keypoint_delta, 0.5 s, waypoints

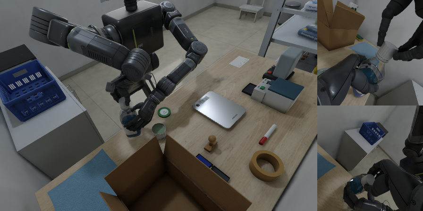R -189 483 510, -1 100 -1, -81 0 59, 29, tips 15 25 124, 21 69 125, 3 70 125, -12 63 122, -28 65 109. L -193 595 515, -88 47 -1, -2 0 100, 67, tips 15 -8 124, 21 -90 125, 4 -90 125, -12 -89 122, -27 -87 110. Camera 1596, -7 71 70, 100 9 0

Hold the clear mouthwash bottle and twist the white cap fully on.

R498500499502500493502501510t500497500i500503500m500503500r500503500l500502500 L500500501500501484500500513t501471496i500517499m500509499r501505500l500500500
